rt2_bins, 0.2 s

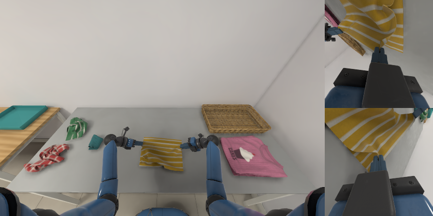R 516 -147 902, 18 74 -64, 27 59 76, 2. L 537 162 909, 27 -71 -65, 49 68 -54, 2. Base. Head 0 42. Camera 114 0 1650, 74 0 -67, 0 -100 0

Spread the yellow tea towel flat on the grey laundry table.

0 141 128 114 123 134 125 254 142 127 115 131 135 131 255 128 128 128 128 128
